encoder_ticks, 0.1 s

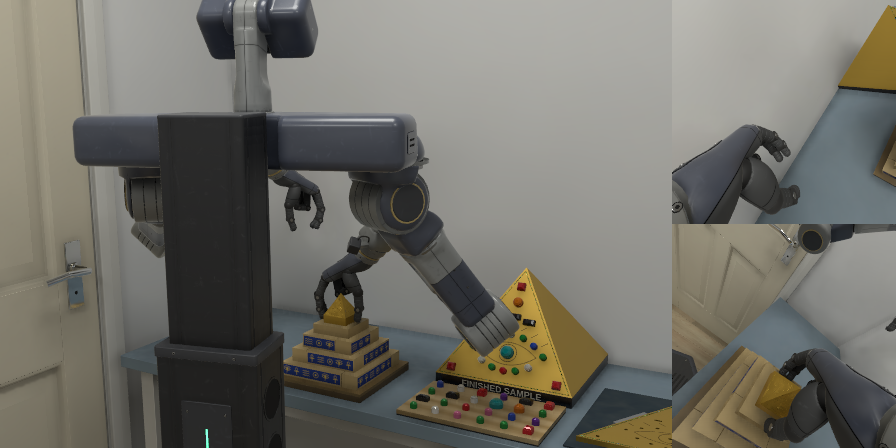R joints 42 40 -73 112 59 -84 -24, 377 -32 938, 1 -1 -100, 23 97 -1, 63, tips 15 7 124, 24 85 126, 7 85 125, -10 41 58, -22 40 52. L joints 27 69 -46 80 60 -88 -6, 591 122 1083, 0 0 -100, -76 64 0, 42, tips 15 -18 124, 24 -75 125, 7 -75 125, -10 -40 66, -21 -39 59. Torso joints 608. Base. Camera -1164 -520 1423, 94 30 -18, 30 -95 -2
2528,2503,1219,3327,2720,1087,1775,63,15,7,124,24,85,126,7,85,125,-10,41,58,-22,40,52,2359,2837,1521,2956,2728,1044,1980,42,15,-18,124,24,-75,125,7,-75,125,-10,-40,66,-21,-39,59,608,0,0,2048

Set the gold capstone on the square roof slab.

2527,2503,1219,3327,2720,1087,1775,64,16,8,124,24,86,126,7,86,125,-10,40,62,-21,38,56,2359,2837,1521,2957,2728,1044,1980,42,15,-18,124,24,-75,125,7,-75,125,-10,-40,66,-22,-39,59,608,0,0,2048
